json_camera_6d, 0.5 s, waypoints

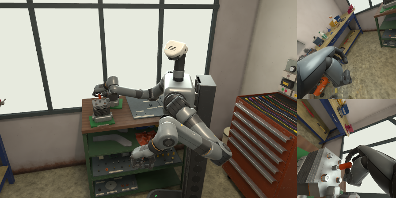R -386 -21 1757, -14 56 82, -98 -18 -5, 2, tips 14 33 106, 25 58 108, 6 45 63, -14 43 57. L -28 292 955, -2 90 43, 97 12 -22, 10, tips 18 -28 107, 26 -65 109, 6 -44 75, -13 -40 67. Camera 957, 2 -90 -43
{"right": {"position": [-0.386, -0.021, 1.757], "rotation": [-0.120, 0.810, -0.575, -0.982, -0.180, -0.048], "gripper": 0.002, "thumb": [0.014, 0.033, 0.106], "index": [0.025, 0.058, 0.108], "middle": [0.006, 0.045, 0.063], "ring": [-0.014, 0.043, 0.057]}, "left": {"position": [-0.028, 0.292, 0.955], "rotation": [0.250, -0.408, 0.878, 0.968, 0.124, -0.218], "gripper": 0.010, "thumb": [0.018, -0.028, 0.107], "index": [0.026, -0.065, 0.109], "middle": [0.006, -0.044, 0.075], "ring": [-0.013, -0.040, 0.067]}}

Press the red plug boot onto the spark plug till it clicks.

{"right": {"position": [-0.384, -0.004, 1.766], "rotation": [-0.109, 0.812, -0.574, -0.986, -0.162, -0.041], "gripper": 0.000, "thumb": [0.020, 0.050, 0.099], "index": [0.023, 0.040, 0.098], "middle": [0.006, 0.045, 0.064], "ring": [-0.013, 0.043, 0.057]}, "left": {"position": [-0.030, 0.291, 0.955], "rotation": [0.249, -0.408, 0.878, 0.968, 0.122, -0.218], "gripper": 0.010, "thumb": [0.018, -0.028, 0.108], "index": [0.025, -0.065, 0.109], "middle": [0.006, -0.044, 0.074], "ring": [-0.013, -0.040, 0.067]}}
